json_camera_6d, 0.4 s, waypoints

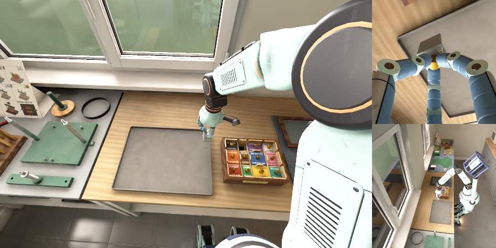R 95 29 676, 0 58 81, -83 45 -32, 8, tips 0 -12 146, 10 6 146, -11 6 146. Base. Head 3 54. Camera 709, 0 -58 -81
{"arm": {"position": [0.095, 0.029, 0.676], "rotation": [0.551, 0.679, -0.485, -0.834, 0.449, -0.320], "gripper": 0.008, "thumb": [0.000, -0.012, 0.146], "index": [0.010, 0.006, 0.146], "middle": [-0.011, 0.006, 0.146]}, "base": [0.000, 0.000, 0.000], "head": [0.051, 0.948]}

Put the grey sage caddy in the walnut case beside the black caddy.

{"arm": {"position": [0.259, 0.052, 0.667], "rotation": [0.544, 0.680, -0.492, -0.839, 0.448, -0.309], "gripper": 0.024, "thumb": [0.000, 0.013, 0.130], "index": [-0.021, -0.011, 0.121], "middle": [0.021, -0.013, 0.119]}, "base": [0.000, 0.000, 0.000], "head": [0.051, 0.948]}
